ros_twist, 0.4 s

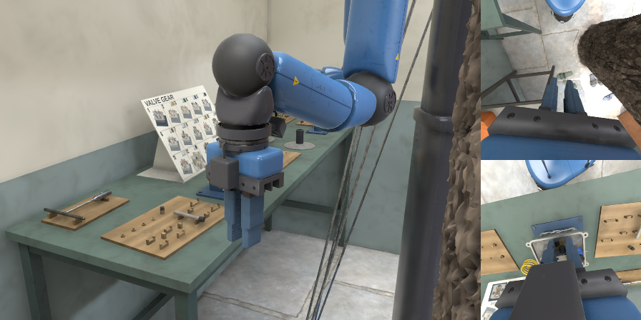R 372 -189 138, -1 0 -100, 30 95 0, 23. L 277 491 219, 0 1 -100, -82 57 0, 17. Base. Camera 205 1003 484, 14 -94 -30, -99 -15 0

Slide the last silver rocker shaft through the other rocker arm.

right_twist: {linear: {x: 0.002, y: 0.005, z: 0.055}, angular: {x: 0.00, y: 0.00, z: 0.00}}
right_gripper: {position: 0.028}
left_twist: {linear: {x: 0.000, y: 0.000, z: 0.000}, angular: {x: 0.00, y: 0.00, z: 0.00}}
left_gripper: {position: 0.017}
cmd_vel: {linear: {x: 0.000, y: 0.000}, angular: {z: 0.000}}
